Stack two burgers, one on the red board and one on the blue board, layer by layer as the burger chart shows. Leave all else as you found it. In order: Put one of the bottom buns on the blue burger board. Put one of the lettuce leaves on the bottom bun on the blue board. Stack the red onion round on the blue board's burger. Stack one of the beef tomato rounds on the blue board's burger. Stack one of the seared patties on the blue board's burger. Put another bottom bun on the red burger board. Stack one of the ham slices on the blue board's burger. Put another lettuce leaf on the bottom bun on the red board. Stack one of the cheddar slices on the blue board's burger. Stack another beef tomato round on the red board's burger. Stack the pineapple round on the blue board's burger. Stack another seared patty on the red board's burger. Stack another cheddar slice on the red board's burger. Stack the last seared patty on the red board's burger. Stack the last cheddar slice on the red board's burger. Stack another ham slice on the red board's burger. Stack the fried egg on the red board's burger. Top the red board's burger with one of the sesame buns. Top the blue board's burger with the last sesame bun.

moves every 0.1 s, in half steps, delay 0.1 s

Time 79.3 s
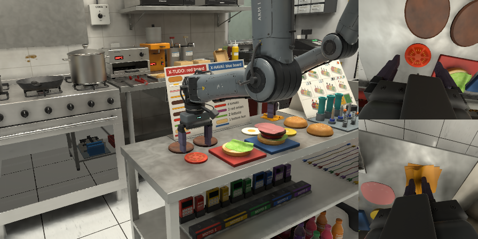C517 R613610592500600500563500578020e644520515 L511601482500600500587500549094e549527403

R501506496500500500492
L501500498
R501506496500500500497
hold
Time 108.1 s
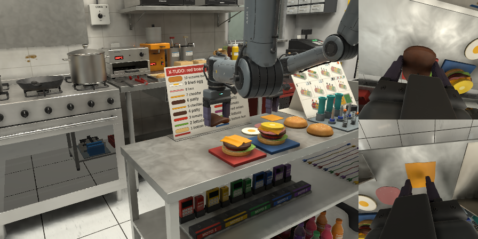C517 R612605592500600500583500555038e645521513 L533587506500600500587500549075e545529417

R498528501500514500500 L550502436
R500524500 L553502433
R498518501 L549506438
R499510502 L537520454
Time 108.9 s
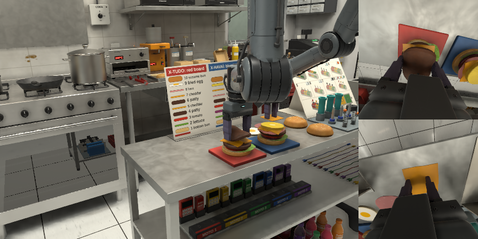C517 R612611593500600500588500548029e642518517 L548595487500600500587500549075e543526397

R501508496499500502490
R501508496499500502490
R500508494500500500490
R500508494500500500490
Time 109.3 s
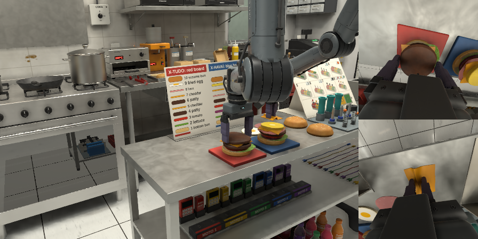C517 R612611593500600500588500548011e642519516 L548595487500600500587500549094e543526397

R500508494498498499494
L499490498
L499478498
L495464497
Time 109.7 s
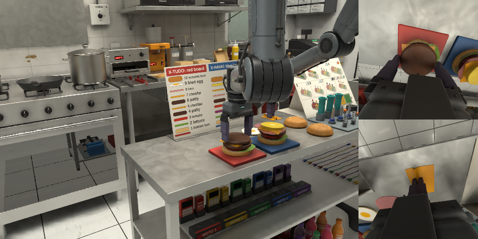C517 R612611593500600500588500548004e642518517 L548594487500600500587500549094e544526397

R502508494500500500500 L486456492
L466458481
R502506494 L445470467
R502494494 L424486458
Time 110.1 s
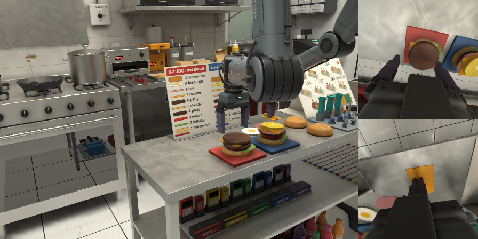C517 R612611593500600500588500548004e642518517 L542585484501600500587499549094e547525394

R500478494 L415498455
R498456493 L413504455499498502500
R494438490 L412504457
R483438469 L411504454
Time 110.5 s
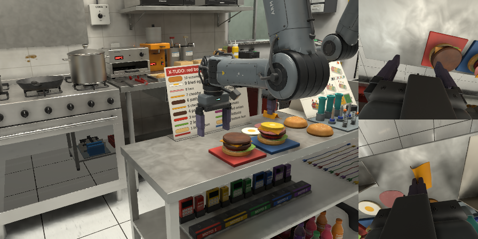C517 R611602591500600500588500548004e644521511 L521584473500600500587500550094e559523391

R472444447 L411504452
R473460445 L413504453
R480472458 L420504459
R489484479 L436502469
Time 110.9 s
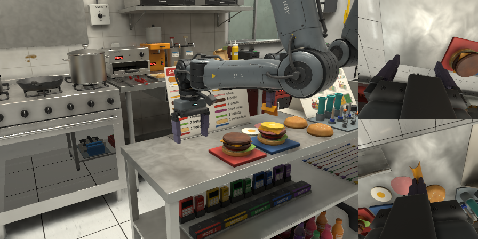C517 R606593582500600500588500548004e643525502 L504585463501600500587499550094e565524397

L454500478
L476500490
hold
hold
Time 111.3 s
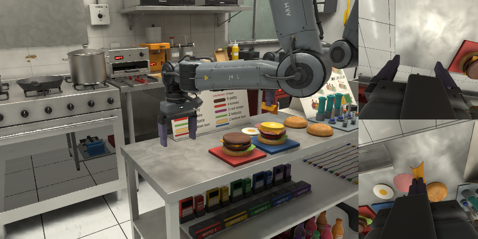C517 R605592580500600500588500548004e643525499 L496585459500600500587500550094e565525403

hold
hold
hold
R499498498
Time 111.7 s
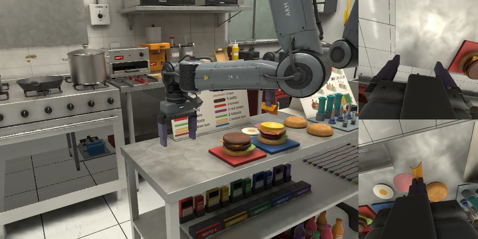C517 R605592580500600500588500548004e643525499 L496585460500600500587500550094e565525402

R491484485
R483468469
R472456447
R465452429
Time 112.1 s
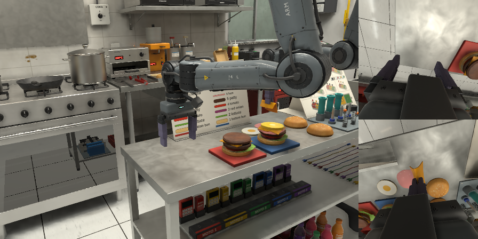C517 R602585573500600500588500548004e643527493 L496585460500600500587500550094e565525402

R456466416
R452484407
R450494404
R450498404
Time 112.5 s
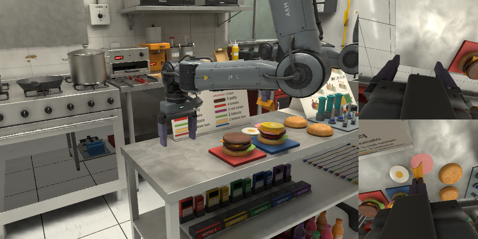C517 R593580556500600500588500548004e645528484 L496585460500600500587500550094e565525402

R450500404
R451502403
R449502402
R448500404e508500486
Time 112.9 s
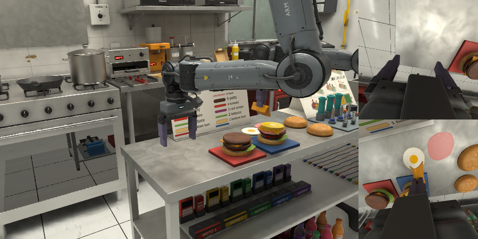C517 R581580535500600500588500548004e650529477 L496585460500600500587500550094e565525402

R448500404e505500489
R448500406
R450500406
R450500406
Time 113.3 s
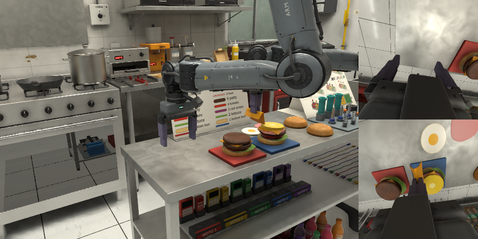C517 R570580514500600500588500548004e652529476 L496585460500600500587500550094e565525402

R451502411
R451504417
R451510434
R450518448
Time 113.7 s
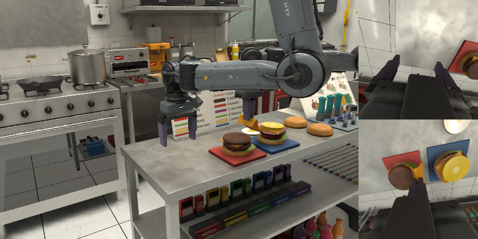C517 R559581495500600500588500548004e648529477 L496585460500600500587500550094e565525402

R445522459
R443522465
R448516470
R458512477
